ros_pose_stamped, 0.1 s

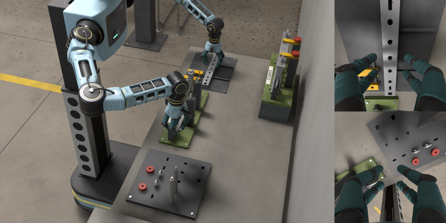R 465 -279 193, 0 -1 -100, -45 -89 1, 25, tips 19 -21 131, 19 21 131, -19 21 131, -19 -21 131. L 466 385 51, 0 0 -100, 100 -1 0, 50, tips 18 33 131, 19 -33 131, -19 -33 131, -19 33 131. Base. Camera 779 -1359 1319, -23 70 -68, 95 31 0
right_pose: {position: {x: 0.4653, y: -0.2791, z: 0.1928}, orientation: {x: 0.973, y: -0.232, z: 0.001, w: 0.005}}
right_gripper: {position: 0.0252}
right_thumb: {thumb_x: 0.0188, thumb_y: -0.0206, thumb_z: 0.1307}
right_index: {index_x: 0.0186, index_y: 0.0208, index_z: 0.1312}
right_middle: {middle_x: -0.0186, middle_y: 0.0208, middle_z: 0.1310}
right_ring: {ring_x: -0.0186, ring_y: -0.0210, ring_z: 0.1309}
left_pose: {position: {x: 0.4662, y: 0.3854, z: 0.0506}, orientation: {x: 0.710, y: 0.704, z: -0.001, w: 0.001}}
left_gripper: {position: 0.0496}
left_thumb: {thumb_x: 0.0181, thumb_y: 0.0331, thumb_z: 0.1309}
left_index: {index_x: 0.0186, index_y: -0.0327, index_z: 0.1307}
left_middle: {middle_x: -0.0186, middle_y: -0.0326, middle_z: 0.1312}
left_ring: {ring_x: -0.0186, ring_y: 0.0327, ring_z: 0.1311}
base: {forward: 0.0000, left: 0.0000, turn_left: 0.000}

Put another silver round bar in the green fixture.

right_pose: {position: {x: 0.4811, y: -0.3563, z: 0.1883}, orientation: {x: 0.973, y: -0.232, z: 0.005, w: 0.003}}
right_gripper: {position: 0.0251}
right_thumb: {thumb_x: 0.0189, thumb_y: -0.0207, thumb_z: 0.1307}
right_index: {index_x: 0.0186, index_y: 0.0207, index_z: 0.1312}
right_middle: {middle_x: -0.0186, middle_y: 0.0215, middle_z: 0.1309}
right_ring: {ring_x: -0.0186, ring_y: -0.0215, ring_z: 0.1308}
left_pose: {position: {x: 0.4663, y: 0.3854, z: 0.0506}, orientation: {x: 0.710, y: 0.704, z: -0.001, w: 0.001}}
left_gripper: {position: 0.0500}
left_thumb: {thumb_x: 0.0181, thumb_y: 0.0333, thumb_z: 0.1309}
left_index: {index_x: 0.0186, index_y: -0.0331, index_z: 0.1308}
left_middle: {middle_x: -0.0186, middle_y: -0.0334, middle_z: 0.1312}
left_ring: {ring_x: -0.0186, ring_y: 0.0335, ring_z: 0.1310}
base: {forward: -0.0001, left: 0.0002, turn_left: 0.000}
